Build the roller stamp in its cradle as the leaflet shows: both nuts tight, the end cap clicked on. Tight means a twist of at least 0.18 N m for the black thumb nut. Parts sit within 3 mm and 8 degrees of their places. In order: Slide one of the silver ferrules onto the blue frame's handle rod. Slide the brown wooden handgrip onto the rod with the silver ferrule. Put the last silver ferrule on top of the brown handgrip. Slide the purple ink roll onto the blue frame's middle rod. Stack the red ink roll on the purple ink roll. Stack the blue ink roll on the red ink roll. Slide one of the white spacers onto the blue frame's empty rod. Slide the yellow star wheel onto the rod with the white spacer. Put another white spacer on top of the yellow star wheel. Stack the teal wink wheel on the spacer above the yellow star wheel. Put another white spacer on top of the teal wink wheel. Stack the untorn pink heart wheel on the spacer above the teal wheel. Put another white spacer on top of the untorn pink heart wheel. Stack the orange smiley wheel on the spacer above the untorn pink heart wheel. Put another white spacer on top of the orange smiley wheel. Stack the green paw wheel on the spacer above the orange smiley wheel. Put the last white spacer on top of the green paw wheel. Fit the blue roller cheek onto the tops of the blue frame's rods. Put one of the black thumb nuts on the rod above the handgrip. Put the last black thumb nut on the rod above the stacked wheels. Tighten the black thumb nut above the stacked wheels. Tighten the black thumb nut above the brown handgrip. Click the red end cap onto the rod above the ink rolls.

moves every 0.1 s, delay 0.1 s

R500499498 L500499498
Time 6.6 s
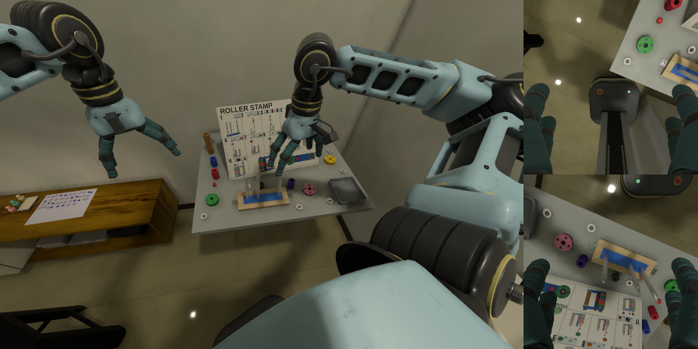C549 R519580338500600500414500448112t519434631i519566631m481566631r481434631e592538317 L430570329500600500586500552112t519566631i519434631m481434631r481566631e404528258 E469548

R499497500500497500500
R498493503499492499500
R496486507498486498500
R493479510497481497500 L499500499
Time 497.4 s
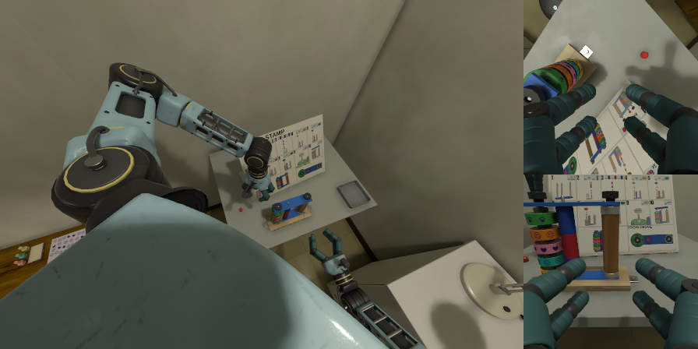C558 R553678293466505594594500534046t519469631i519531631m481531631r481469631e583610203 L492654327497600493410500545027t519522631i519478631m481478631r481522631e428561341 E539558

L467557493496479502500
L468556493496479501500
L469551493496479501500
L473539494496481500500
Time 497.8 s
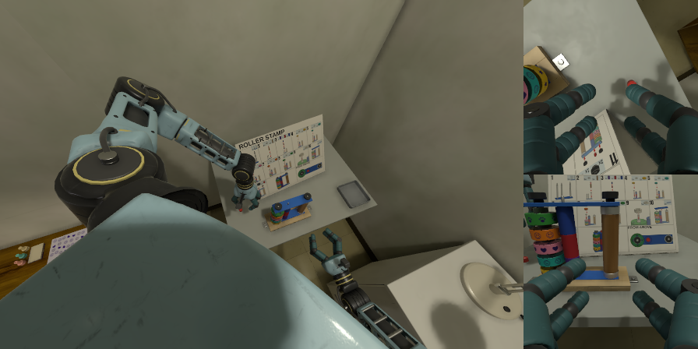C558 R553678293466505594594500534046t519469631i519531631m481531631r481469631e583610203 L480673325497599487402500520027t519522631i519478631m481478631r481522631e426567339 E539558

L479525495497484500500
L487512497
L494505498
L499501499500499500500e502498502
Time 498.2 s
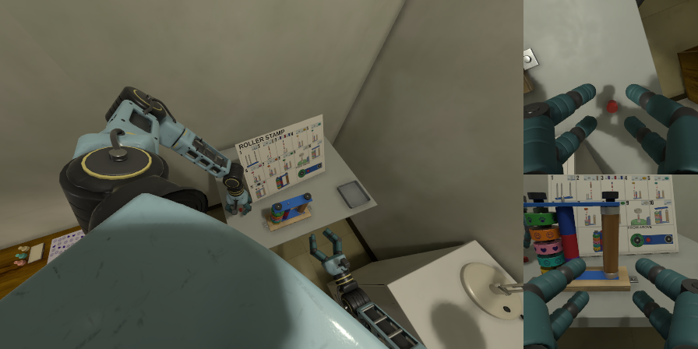C558 R553678293466505594594500534046t519469631i519531631m481531631r481469631e583610203 L472684323500599483400500501027t519522631i519478631m481478631r481522631e425571337 E539558

hold
hold
hold
hold
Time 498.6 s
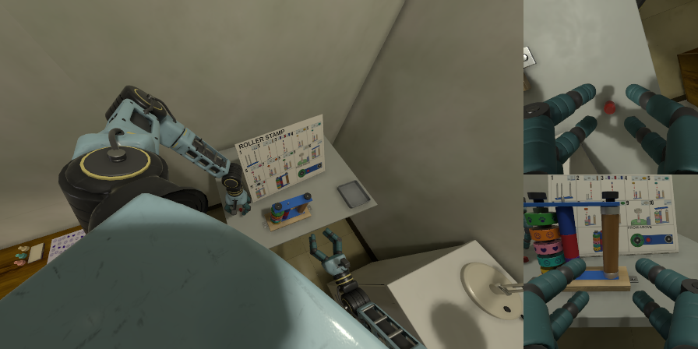C558 R553678293466505594594500534046t519469631i519531631m481531631r481469631e583610203 L472684323500598483400500500027t519522631i519478631m481478631r481522631e425570338 E539558

hold
R500500499
hold
hold
R500500499
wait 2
L500511498
L500522498
L500528498
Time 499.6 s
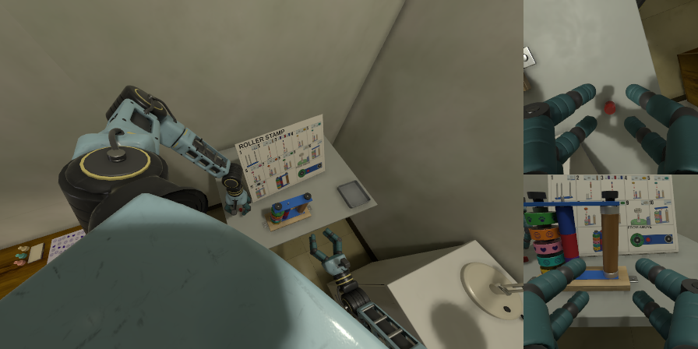C558 R553678293466505594594500534046t519469631i519531631m481531631r481469631e583610203 L472685323500599483400500500027t519522631i519478631m481478631r481522631e426571338 E539558

L500526499
L500517499
hold
hold
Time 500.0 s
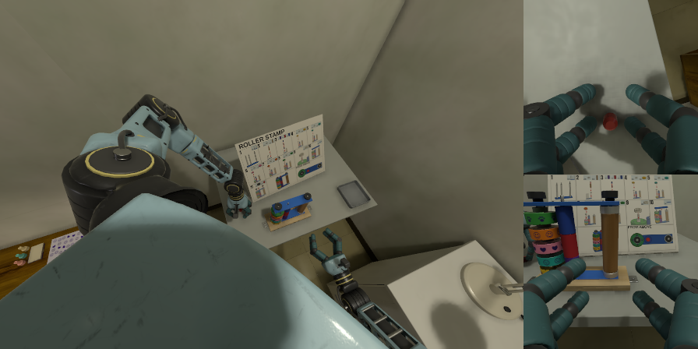C558 R553678293466505594594500534046t519469631i519531631m481531631r481469631e583610203 L472694323500598482400500500027t519522631i519478631m481478631r481522631e431576338 E539558

Lt500495500i500505500m500504500r500496500
hold
Lm500504500r500495500
Lt500495500i500505500m500504500r500496500
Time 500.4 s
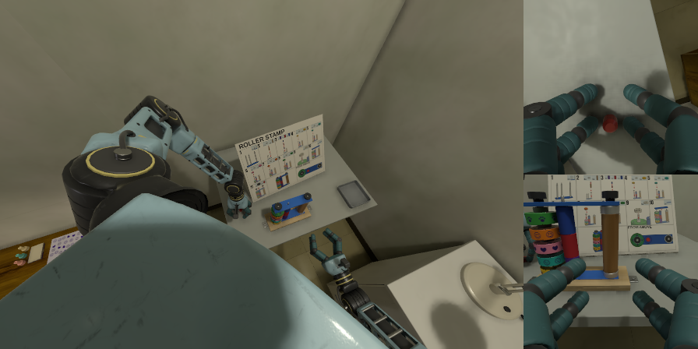C558 R553678293466505594594500534046t519469631i519531631m481531631r481469631e583610203 L472695323500598483400500500021t519518631i519481631m481480631r481520631e431576338 E539558

Li500504500m500504500r500496500
Li500504500m500504500r500496500
Lt500498499i500504499m500504499r500496499
Lt500491497i500513495m500513495r500486495
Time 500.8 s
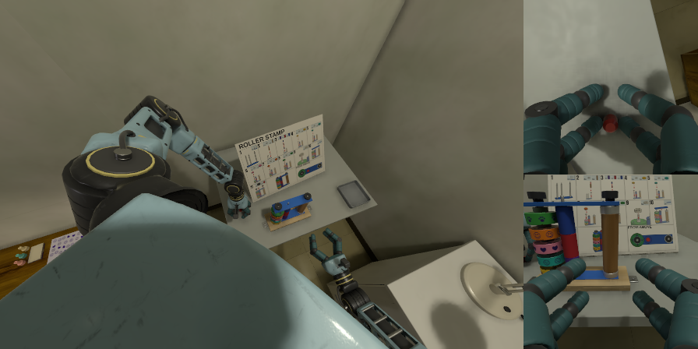C558 R553678293466505594594500534046t519469631i519531631m481531631r481469631e583610203 L472695323500599483400500500012t519514631i519486631m481484631r481515631e431576338 E539558

L500498499t500486494i500521490m500522490r500478490
L500492499500499500500t500487494i500519490m500522489r500478489
L500485499t500506503i500492504m500501501r500500501e487493497
L500480499t500507503i500491504
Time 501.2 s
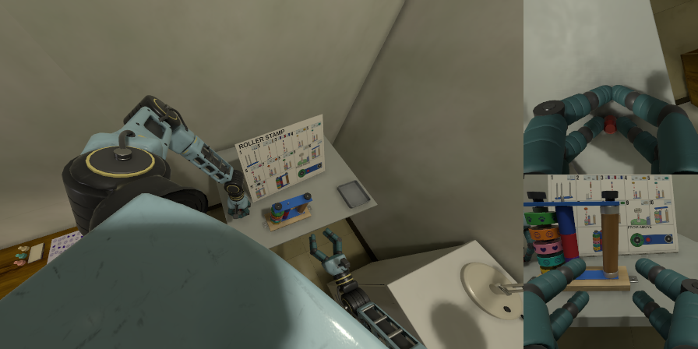C558 R553678293466505594594500534046t519469631i519531631m481531631r481469631e583610203 L472694323500598483400500500000t519507628i519495627m481487630r481513630e431576338 E539558

L500480499
L500486499
hold
Lm500503499r500497499
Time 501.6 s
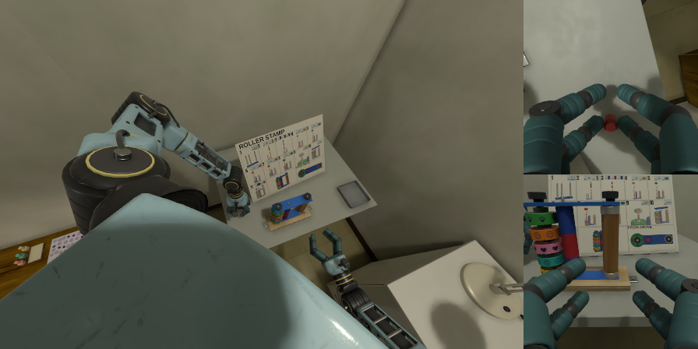C558 R553678293466505594594500534046t519469631i519531631m481531631r481469631e583610203 L472688323500599483400500499009t519513631i519487631m481485632r481515632e426573337 E539558

hold
hold
L507488501500495500500m500503499r500496499
L514476504500490500500m500504499
L523460507500484500500
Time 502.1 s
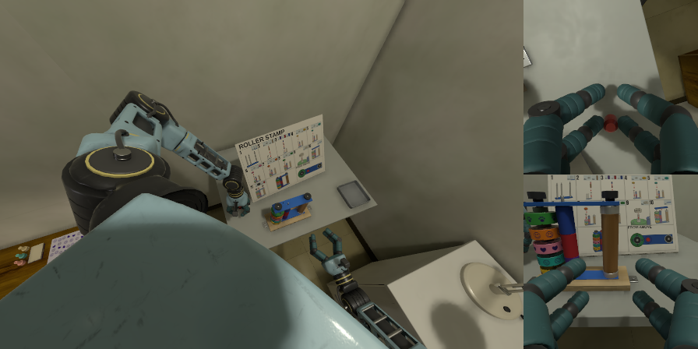C558 R553678293466505594594500534046t519469631i519531631m481531631r481469631e583610203 L473687323500598483400500498010t519513631i519487631m481486632r481515632e425573337 E539558

L529450510500480500500r500496499
L533444512500478500500m500504499
L534443512500477500500m500505499r500495498
L535446510500477500500m500505498
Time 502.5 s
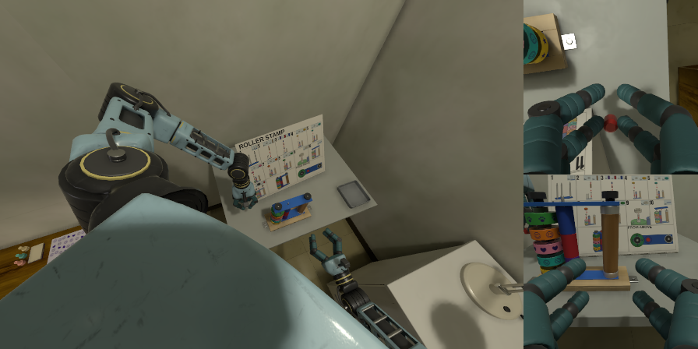C558 R553678293466505594594500534046t519469631i519531631m481531631r481469631e583610203 L482671326504599483403500477010t519513631i519487631m481486632r481514632e422567337 E539558

L536451508500476500500
L539458503500476500500r500495498
L541465497500476500500m500505498e520495511
L545471490500476499500r500494498
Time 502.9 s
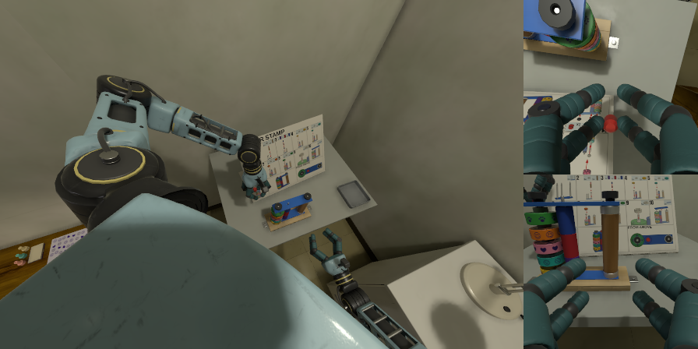C558 R553678293466505594594500534046t519469631i519531631m481531631r481469631e583610203 L494654330508599485413500450010t519513631i519487631m481486631r481514631e422563338 E539558

L549475484500476499500
L552479478500476499500m500506498
L555483474499476500500
L556491471500477500500e556511510
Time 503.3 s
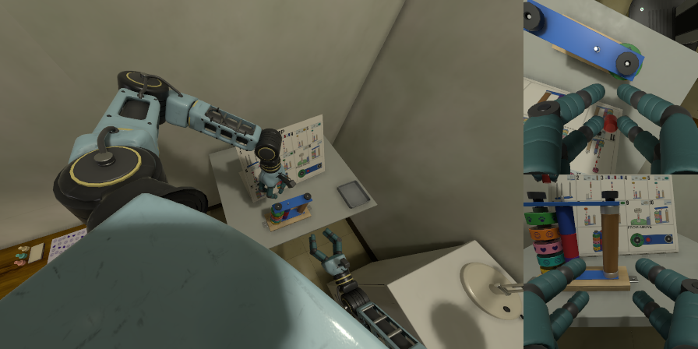C558 R553678293466505594594500534046t519469631i519531631m481531631r481469631e582610203 L511645325512599489431500428010t519513631i519487631m481486631r481514631e433564342 E539558

L554500470500478499500r500493498e557512506
L545510473500482499500
L534516479500486499500
L519514487500492499500m500507497r500493497
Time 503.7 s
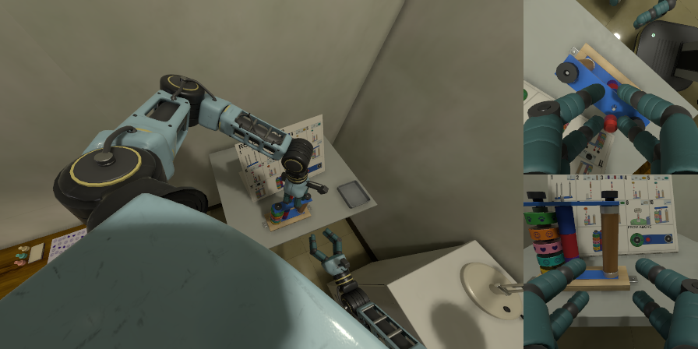C558 R553678293466505594594500534046t519469631i519531631m481531631r481469631e582610203 L529644316515599492452500412010t519513631i519487631m481486631r481514631e452568345 E539558

hold
hold
hold
hold
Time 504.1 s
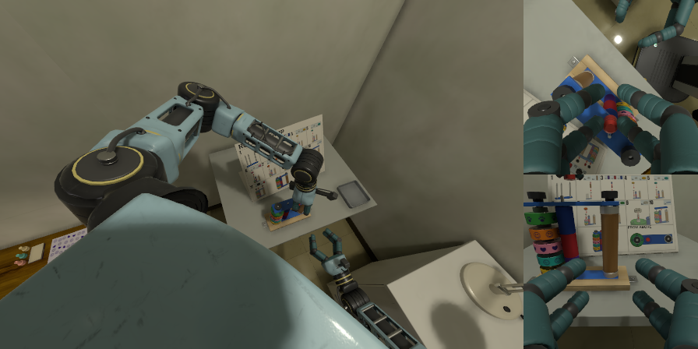C558 R553678293466505594594500534046t519469631i519531631m481531631r481469631e582610203 L534648313516599493458500409010t519513631i519487631m481486631r481514631e458571344 E539558

Lm500508497
hold
Lr500492497
L499500500
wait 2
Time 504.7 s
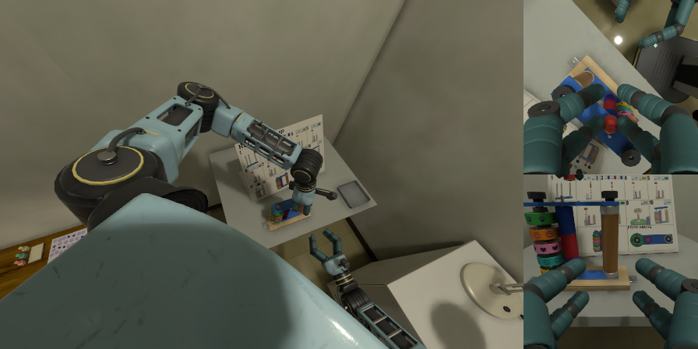C558 R553678293466505594594500534046t519469631i519531631m481531631r481469631e582610203 L534648313516598493458500409010t519513631i519487631m481486631r481514631e457571344 E539558

hold
L489502504
L481504508m500509497
L477508510
L481509508r500491497
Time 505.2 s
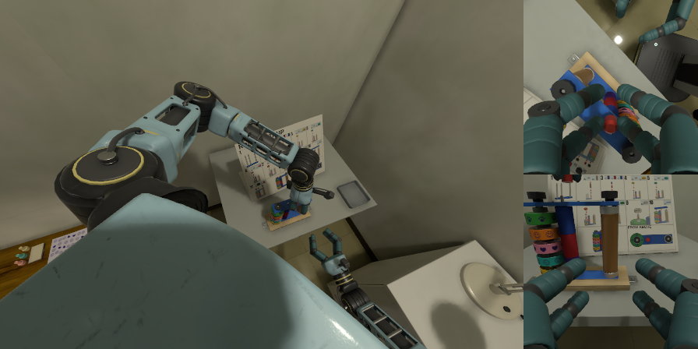C558 R553678293466505594594500534046t519469631i519531631m481531631r481469631e582610203 L531649315516598493458500409010t519513631i519487631m481486631r481514631e454571344 E539558

L488507504
R500500500
hold
hold
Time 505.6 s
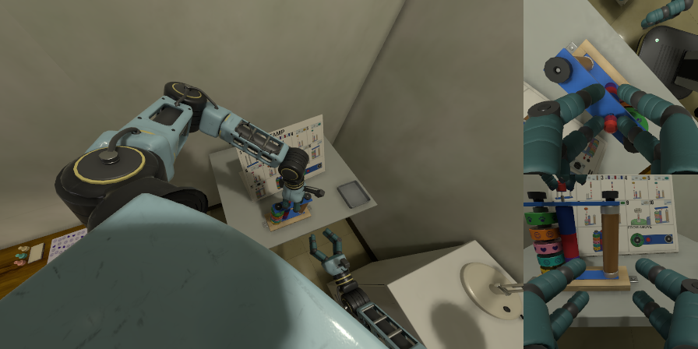C558 R553678293466505594594500534046t519469631i519531631m481531631r481469631e582610203 L527651317516598493458500409010t519513631i519487631m481486631r481514631e450571344 E539558

hold
L499503499
L499507499
L500509499m500510498
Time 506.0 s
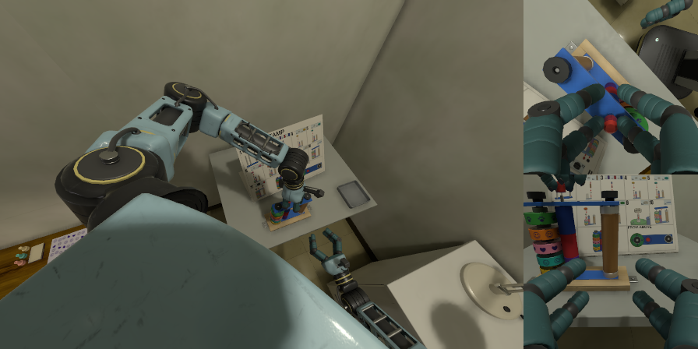C558 R553678293466505594594500534046t519469631i519531631m481531631r481469631e582610203 L527652317516598493458500409010t519513631i519487631m481486631r481514631e450571344 E539558

L500509500r500490497
L500506500m500510497
hold
L499501499
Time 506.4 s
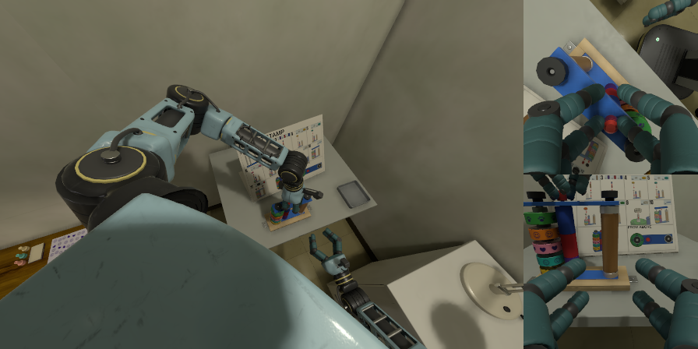C558 R553678293466505594594500534046t519469631i519531631m481531631r481469631e582610203 L527655317516598493458500409010t519513631i519487631m481487632r481514632e450573344 E539558

hold
Lm500509496
Lt500504500i500496500m500504496r500494497
Lr500495497
Lm500503497r500496497
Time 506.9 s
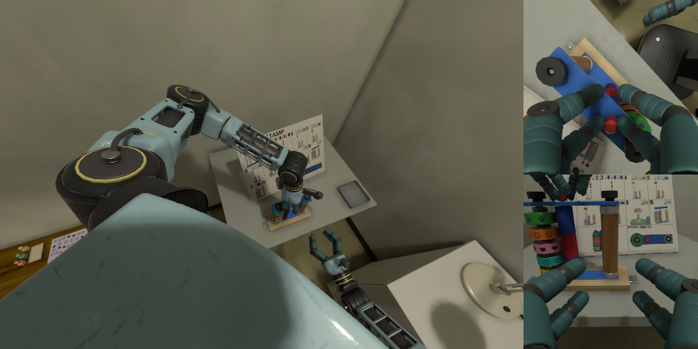C558 R553678293466505594594500534046t519469631i519531631m481531631r481469631e582610204 L527655317516598493458500409014t519515631i519485631m481486631r481514631e450573344 E539558

Lm500503498r500497497
L499498499m500503498
L498493499m500502499r500498499
L497487500t500495500i500506500m500499500r500500501
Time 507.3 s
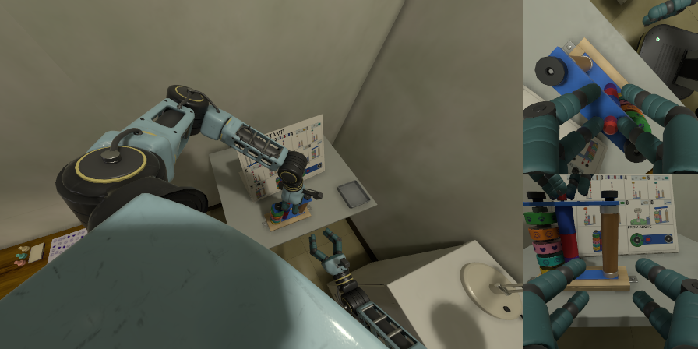C558 R553678293466505594594500534046t519469631i519531631m481531631r481469631e582610203 L526655317516598493458500409018t519517631i519483631m481486630r481514630e450573344 E539558

L497488500m500498501r500503501
Lt500495500m500497501r500503501
Lt500498499i500504498m500503500r500496499
L500499499t500489494i500518491m500518493r500481492
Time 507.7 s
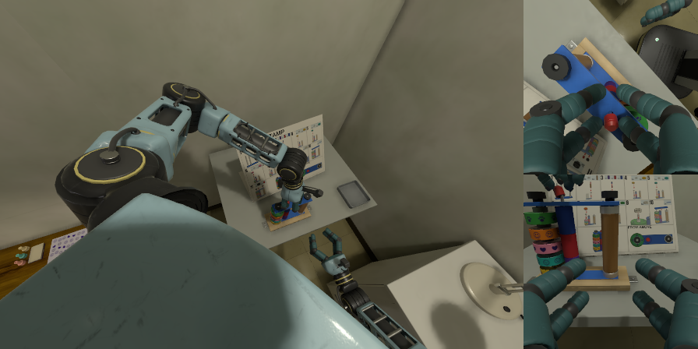C558 R553678293466505594594500534046t519469631i519531631m481531631r481469631e582610203 L526651317516598493458500409008t519512631i519488631m481484630r481516631e449571344 E539558

Lt500481489i500529482m500531484r500468483
Lt500501502i500497502m500501502r500499502
Lt500503502i500497502m500496502r500505503
Lm500496502
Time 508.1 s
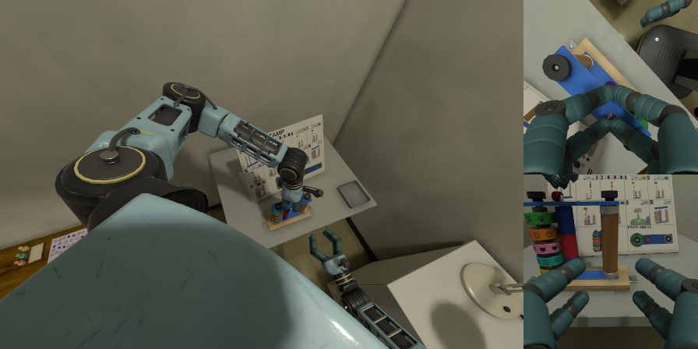C558 R553678293466505594594500534046t519469631i519531631m481531631r481469631e582610203 L526651317516598493458500409000t519508629i519495629m481493629r481506628e449571344 E539558

Lt500502501i500495502m500497502r500504502
hold
L499503499i500496501m500499501r500501501
L499505499
L499507499
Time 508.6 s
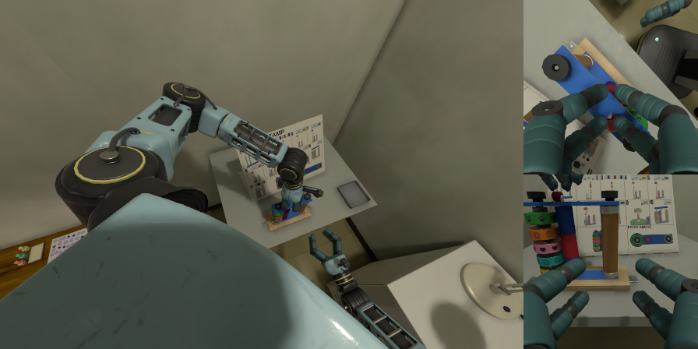C558 R553678293466505594594500534046t519469631i519531631m481531631r481469631e582610203 L526651317516598493458500409005t519511631i519490631m481489631r481511631e449571344 E539558

L500506500e504500500
L500506499
L500505499
hold
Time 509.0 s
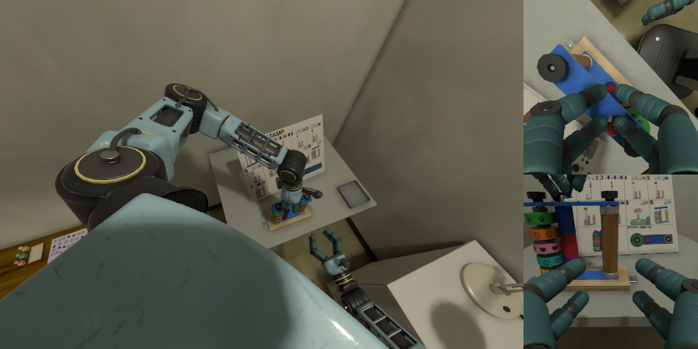C558 R553678293466505594594500534046t519469631i519531631m481531631r481469631e582610204 L526654317516598493458500409006t519511631i519489631m481489631r481511631e450572344 E539558

L499503500
hold
hold
hold
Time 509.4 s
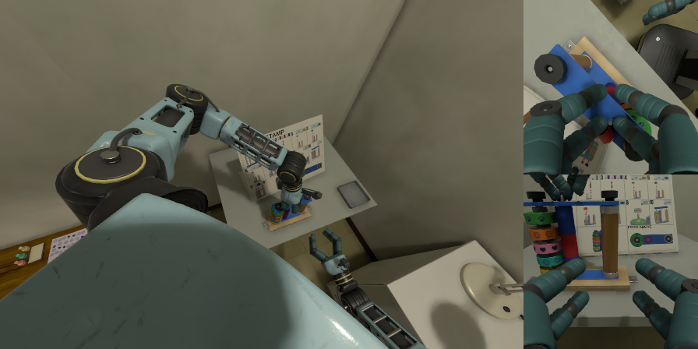C558 R553678293466505594594500534046t519469631i519531631m481531631r481469631e582610203 L526655317516598493458500409006t519511631i519489631m481489631r481511631e450572344 E539558

hold
hold
hold
L500494499
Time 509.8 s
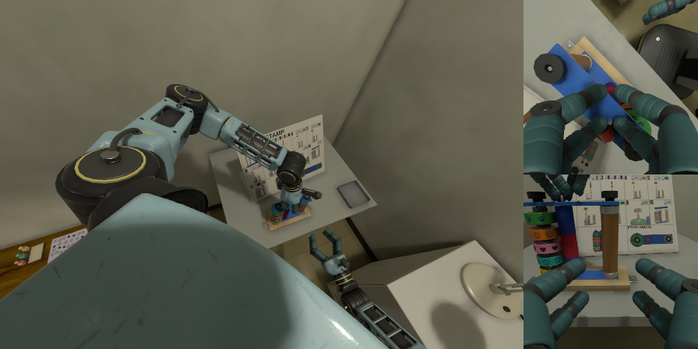C558 R553678293466505594594500534046t519469631i519531631m481531631r481469631e582610204 L526655317516598493458500409006t519511631i519489631m481489631r481511631e450572344 E539558

L499489499t500506500i500494500m500494500r500507500
L499489499
Lm500494500
hold
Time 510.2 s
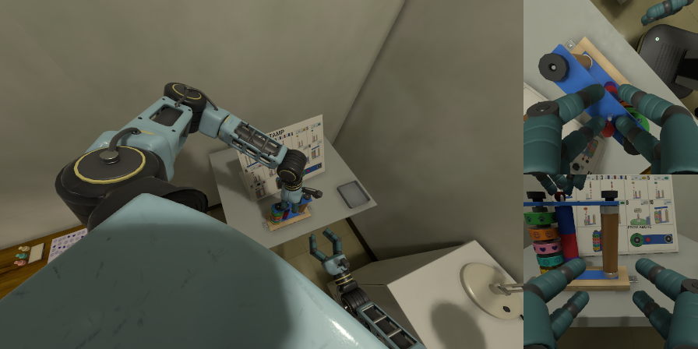C558 R553678293466505594594500534046t519469631i519531631m481531631r481469631e582610204 L526653317516598493458500409014t519515631i519485631m481485631r481515631e449571344 E539558

L500500499t500501500
L500505499
L500510499t500496500i500503500m500504500r500496500
Lt500493498i500510497m500511497r500490497
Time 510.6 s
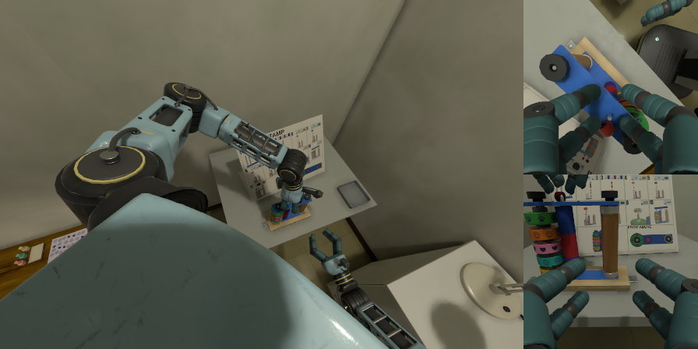C558 R553678293466505594594500534046t519469631i519531631m481531631r481469631e582610204 L526653317516598493458500409018t519517631i519483631m481482631r481517631e449571344 E539558

L499505499t500497500i500503500m500504500r500497500
L499501499t500491497i500513495m500513495r500487495
Lt500501501i500498501m500498501r500502501
L499497499i500497502
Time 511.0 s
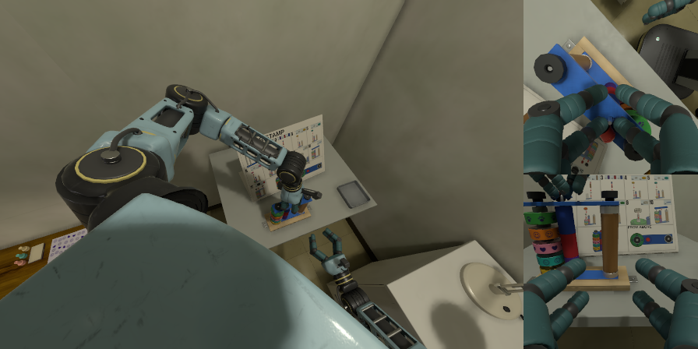C558 R553678293466505594594500534046t519469631i519531631m481531631r481469631e582610204 L526655317516598493458500409002t519510630i519492629m481491629r481509629e450572344 E539558

L499495499i500494503m500494503r500506503
L500492499m500496502
L499490500m500498501
L496486501
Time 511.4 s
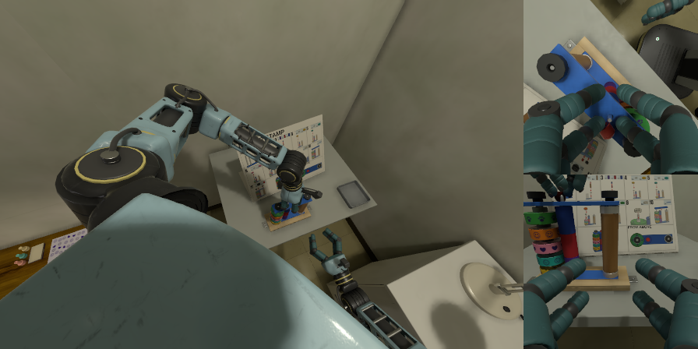C558 R553678293466505594594500534046t519469631i519531631m481531631r481469631e582610204 L526653317516598493458500409010t519513631i519487631m481486631r481514631e450572344 E539558

L492482503
L485481506
L480482507
L484487506
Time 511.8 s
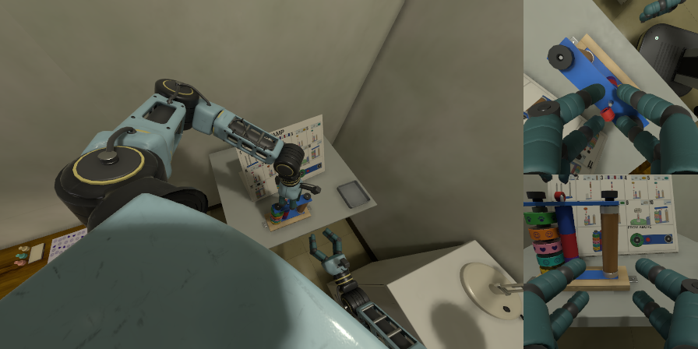C558 R553678293466505594594500534046t519469631i519531631m481531631r481469631e582610204 L523648318516598493458500409010t519513631i519487631m481486632r481514631e446569344 E539558

L491493503
hold
hold
hold
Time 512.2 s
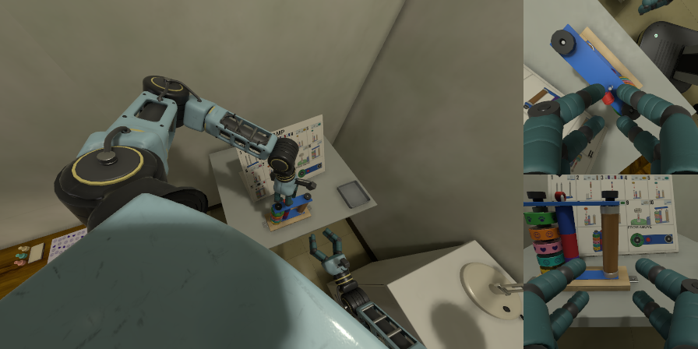C558 R553678293466505594594500534046t519469631i519531631m481531631r481469631e582610204 L520645320516598493458500409010t519513631i519487631m481486632r481514631e441567344 E539558

L499500500497495496500t500506500i500494500m500495500r500505500
L498501501495491491500t500507500i500493500m500493500r500507500
L498502502492488487500
L498502503492487485500t500503500i500496500
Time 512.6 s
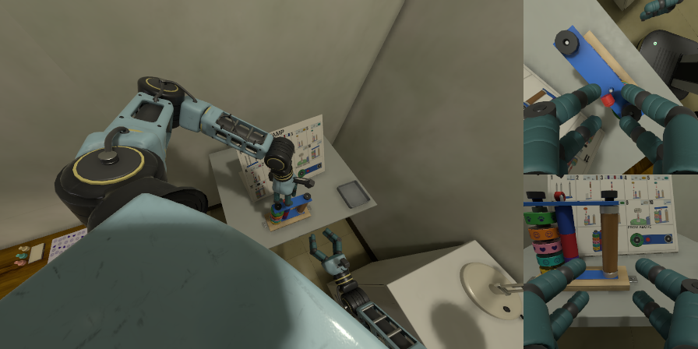C558 R553678293466505594594500534046t519469631i519531631m481531631r481469631e582610204 L520645320522597490464499407020t519519631i519482631m481482632r481518632e438567343 E539558

L498502503491486485500
L498502503492486485500
L498502503492487485500
L498503502492487485500
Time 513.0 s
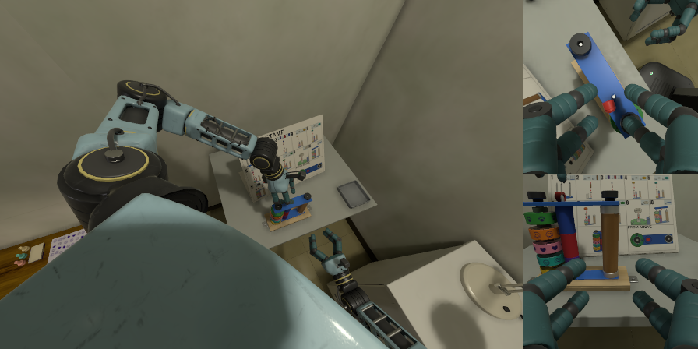C558 R553678293466505594594500534046t519469631i519531631m481531631r481469631e582610204 L520646321541590486479494402025t519520631i519479631m481479632r481521632e429567340 E539558

L498503502491487485500
L498503501491487485500
L497503502491487485500
L497504502492487485500
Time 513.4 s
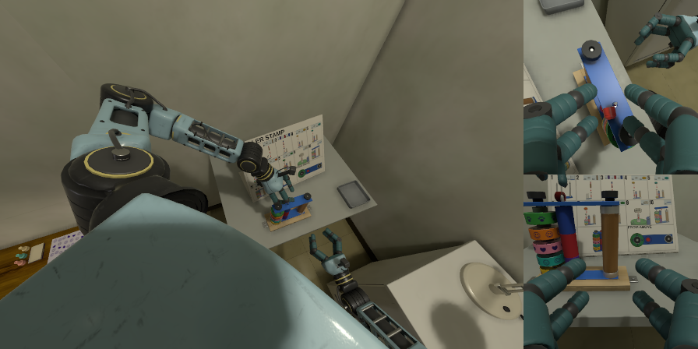C558 R553678293466505594594500534046t519469631i519531631m481531631r481469631e582610204 L520647322558580484493486401025t519520631i519479631m481479632r481521632e421567336 E539558

L497504502492486485500
L498504501492486485500
L497504501491487485500
L497504500492488486500
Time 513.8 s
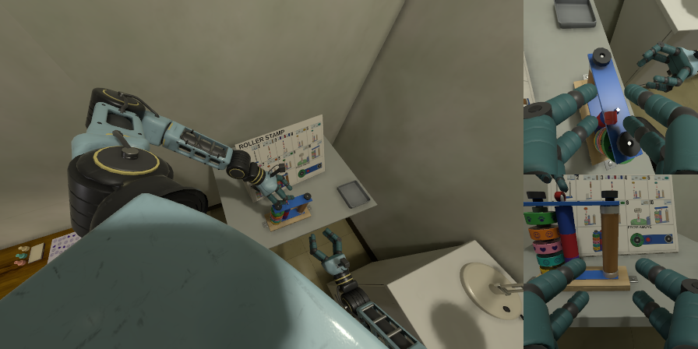C558 R553678293466505594594500534046t519469631i519531631m481531631r481469631e582610204 L519648323574567488506476403025t519520631i519479631m481479632r481521632e416568333 E539558

L497503500494491490500
hold
hold
hold
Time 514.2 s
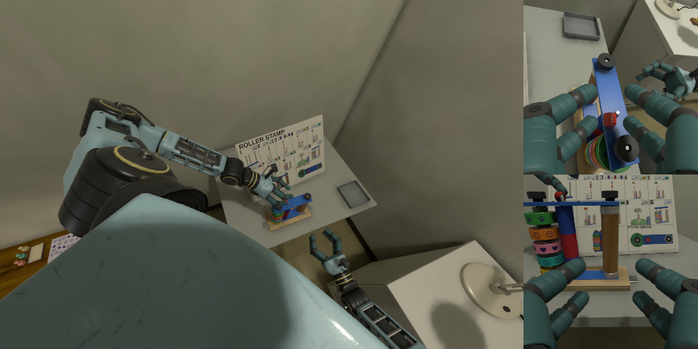C558 R553678293466505594594500534046t519469631i519531631m481531631r481469631e583610204 L519649324581558491512469406025t519520631i519479631m481479632r481521632e413571330 E539558

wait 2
L500499499
hold
L502503498
L503507496
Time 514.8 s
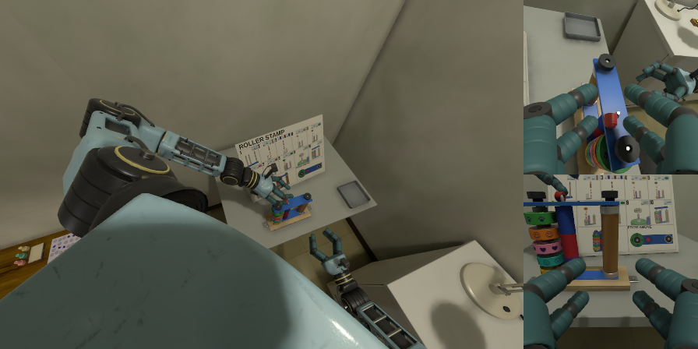C558 R553678293466505594594500534046t519469631i519531631m481531631r481469631e582610204 L519649324581557491512469406025t519520631i519479631m481479632r481521632e413572329 E539558

L504509495
L504509496
L503507497
L502506497
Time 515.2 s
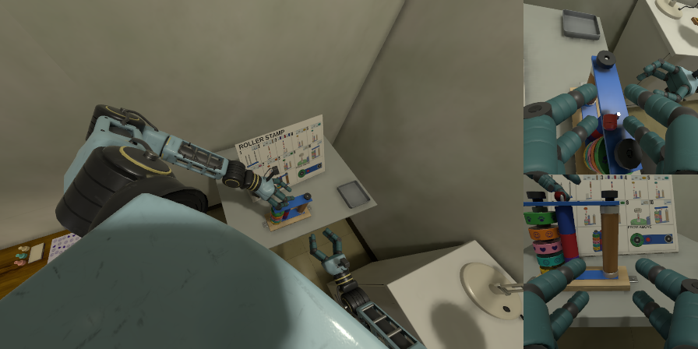C558 R553678293466505594594500534046t519469631i519531631m481531631r481469631e582610204 L520652323581557491512469406025t519520631i519479631m481479632r481521632e414575329 E539558

L501503498
hold
hold
hold
Lt500495500i500505500m500506500r500494500
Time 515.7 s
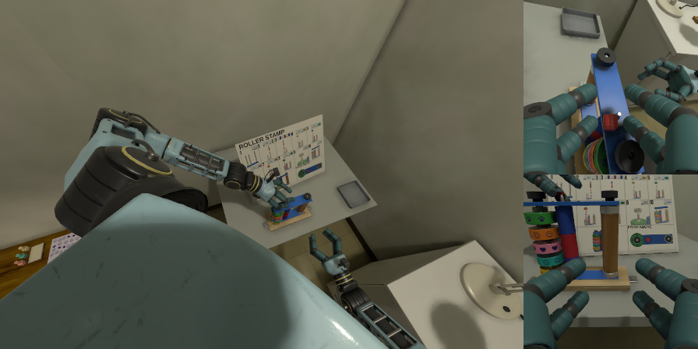C558 R553678293466505594594500534046t519469631i519531631m481531631r481469631e582610204 L521653323581557491512469406025t519520631i519479631m481479632r481521632e414577328 E539558

hold
Lt500495500i500505500
Lt500494498i500510497m500511496r500489496
Lt500499499i500501499m500502499r500498499
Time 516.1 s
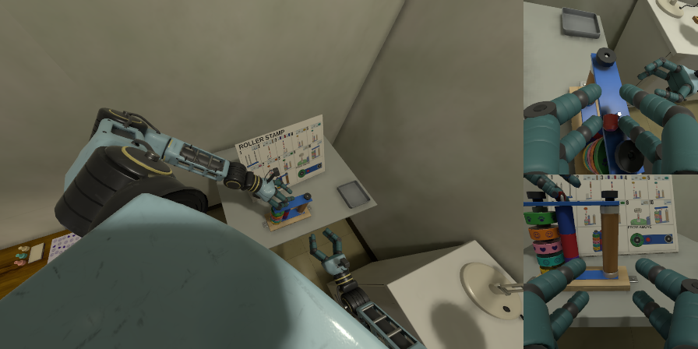C558 R553678293466505594594500534046t519469631i519531631m481531631r481469631e582610204 L521653323581558491512469406015t519515631i519484631m481484632r481516631e414577328 E539558

Lt500500501i500501500
Lt500502501i500498501
L500498499
L500496500m500501500r500499500
L500493501
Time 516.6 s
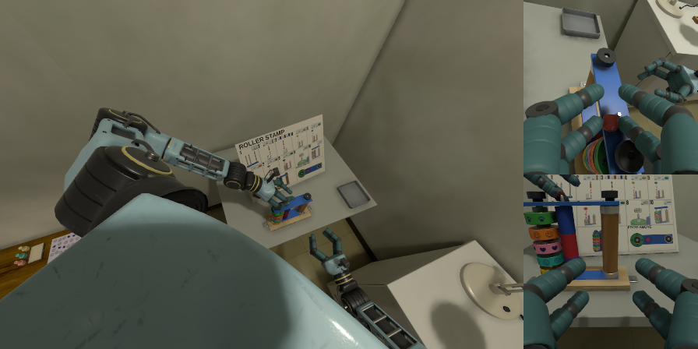C558 R553678293466505594594500534046t519469631i519531631m481531631r481469631e582610204 L521653323581558491512469406013t519515631i519486631m481485631r481515631e414577328 E539558

L499491501
L499492501
hold
hold
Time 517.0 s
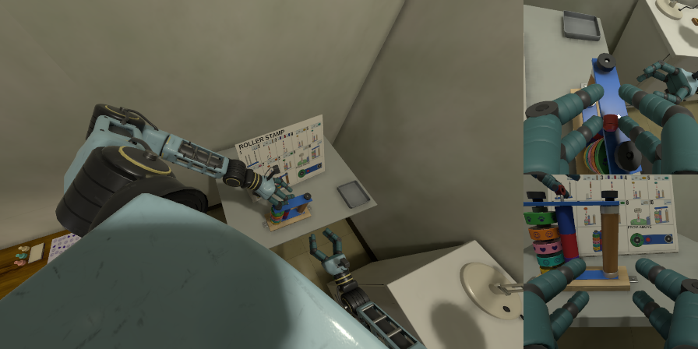C558 R553678293466505594594500534046t519469631i519531631m481531631r481469631e582610204 L520651323581558491512469406013t519515631i519486631m481485631r481515631e414574329 E539558

Lm500502500
Lr500498500
hold
hold
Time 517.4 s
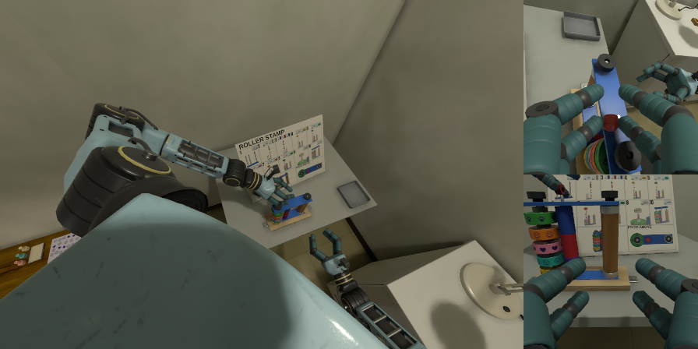C558 R553678293466505594594500534046t519469631i519531631m481531631r481469631e582610204 L520651324581558491512469406013t519515631i519486631m481485632r481515631e414574329 E539558

Lm500502499
L501499498
Lr500498499
hold
